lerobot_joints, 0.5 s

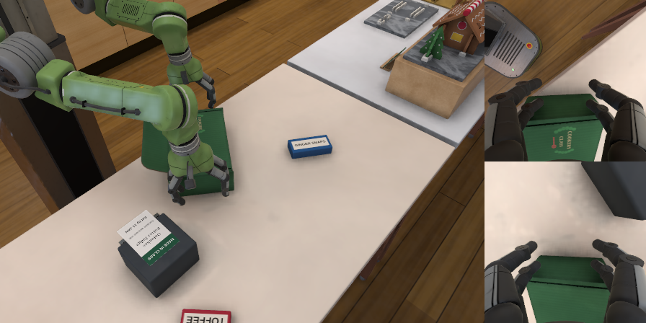R joints -15 4 46 40 152 100 -55, 561 -53 887, 10 9 -99, -77 -63 -13, 85, tips 19 -51 146, 18 50 147, -18 51 147, -18 -51 147. L joints -7 -41 49 90 137 113 8, 360 192 889, 10 9 -99, 76 63 14, 72, tips 19 44 146, 18 -44 146, -18 -44 147, -18 44 146. Torso joints 833. Base. Camera 920 -456 1570, -35 57 -74, 85 52 -1
{"right_j1.pos": -15.2, "right_j2.pos": 4.3, "right_j3.pos": 46.0, "right_j4.pos": 40.0, "right_j5.pos": 152.3, "right_j6.pos": 100.2, "right_j7.pos": -55.0, "right_grip.pos": 68, "right_thumb_x.pos": 18.5, "right_thumb_y.pos": -50.8, "right_thumb_z.pos": 146.4, "right_index_x.pos": 18.4, "right_index_y.pos": 50.4, "right_index_z.pos": 147.0, "right_middle_x.pos": -18.4, "right_middle_y.pos": 51.0, "right_middle_z.pos": 146.5, "right_ring_x.pos": -18.4, "right_ring_y.pos": -50.5, "right_ring_z.pos": 146.7, "left_j1.pos": -6.5, "left_j2.pos": -41.5, "left_j3.pos": 49.4, "left_j4.pos": 90.1, "left_j5.pos": 136.9, "left_j6.pos": 113.4, "left_j7.pos": 8.3, "left_grip.pos": 57, "left_thumb_x.pos": 18.7, "left_thumb_y.pos": 43.8, "left_thumb_z.pos": 146.2, "left_index_x.pos": 18.4, "left_index_y.pos": -44.2, "left_index_z.pos": 146.3, "left_middle_x.pos": -18.4, "left_middle_y.pos": -44.2, "left_middle_z.pos": 146.7, "left_ring_x.pos": -18.4, "left_ring_y.pos": 43.8, "left_ring_z.pos": 146.5, "t1.pos": 833.1, "forward.pos": 0.0, "left.pos": 0.0, "turn_left.pos": 0.0}

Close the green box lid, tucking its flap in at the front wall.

{"right_j1.pos": -16.2, "right_j2.pos": 3.7, "right_j3.pos": 43.4, "right_j4.pos": 40.7, "right_j5.pos": 153.4, "right_j6.pos": 96.6, "right_j7.pos": -50.0, "right_grip.pos": 68, "right_thumb_x.pos": 18.5, "right_thumb_y.pos": -50.9, "right_thumb_z.pos": 146.4, "right_index_x.pos": 18.4, "right_index_y.pos": 50.0, "right_index_z.pos": 147.0, "right_middle_x.pos": -18.4, "right_middle_y.pos": 50.9, "right_middle_z.pos": 146.1, "right_ring_x.pos": -18.4, "right_ring_y.pos": -50.8, "right_ring_z.pos": 146.7, "left_j1.pos": -7.5, "left_j2.pos": -36.3, "left_j3.pos": 45.9, "left_j4.pos": 85.6, "left_j5.pos": 139.4, "left_j6.pos": 108.6, "left_j7.pos": 9.0, "left_grip.pos": 57, "left_thumb_x.pos": 18.8, "left_thumb_y.pos": 43.0, "left_thumb_z.pos": 146.1, "left_index_x.pos": 18.4, "left_index_y.pos": -44.8, "left_index_z.pos": 146.5, "left_middle_x.pos": -18.4, "left_middle_y.pos": -43.8, "left_middle_z.pos": 146.7, "left_ring_x.pos": -18.4, "left_ring_y.pos": 43.9, "left_ring_z.pos": 146.5, "t1.pos": 833.1, "forward.pos": -0.1, "left.pos": 0.0, "turn_left.pos": 0.0}
